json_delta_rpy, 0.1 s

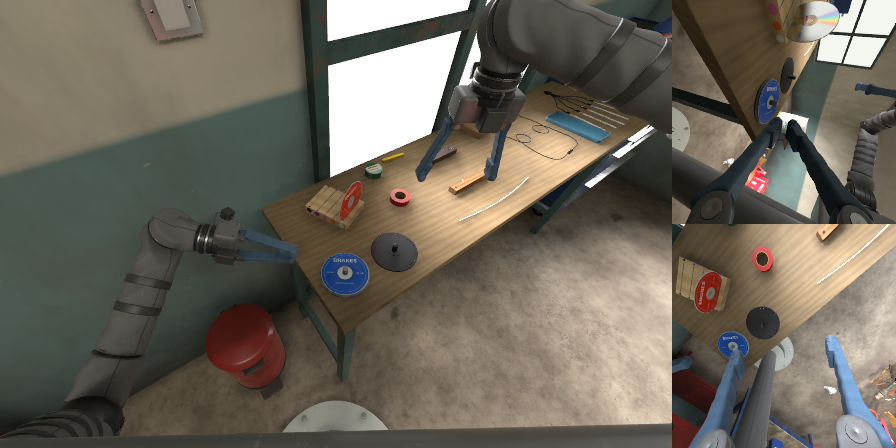R 521 -247 266, 0 0 -100, 0 -100 0, 124. L 449 97 97, 0 -94 -34, 0 -34 94, 7. Camera 97 -1 622, 64 -1 -77, -2 -100 0

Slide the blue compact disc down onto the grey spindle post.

{"done": true}
